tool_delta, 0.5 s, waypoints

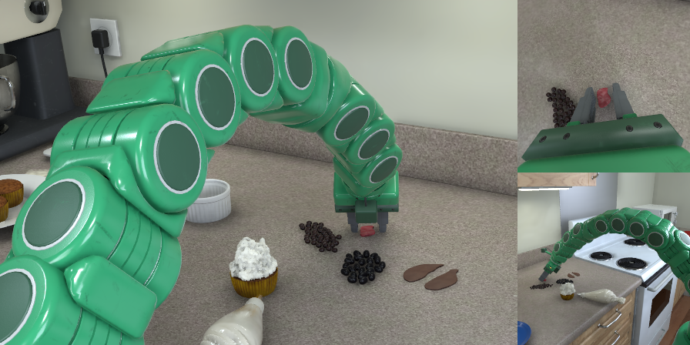R 130 585 1255, 8 80 60, 99 1 -14, 33. Camera 1517, -3 36 93, 100 8 0

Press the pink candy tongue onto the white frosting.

R500500500499499499493
